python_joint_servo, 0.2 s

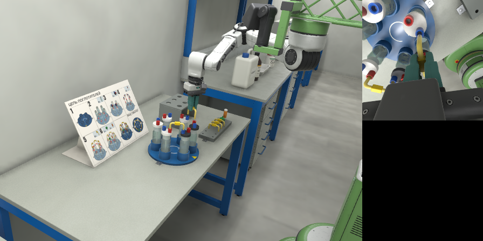R joints 33 95 -108 129 83 -73 122, 725 152 1024, 0 0 -100, -43 -90 0, 12. Torso joints 527. Base. Camera 80 1342 1583, 46 -78 -42, -83 -54 10
arm.servo_j([0.572, 1.662, -1.887, 2.256, 1.441, -1.267, 2.132])
arm.gripper.move(0.012)
torso.move(0.527)
base.move(0.000, 0.000, 0.000)

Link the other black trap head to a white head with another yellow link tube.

arm.servo_j([0.570, 1.651, -1.900, 2.251, 1.425, -1.263, 2.132])
arm.gripper.move(0.008)
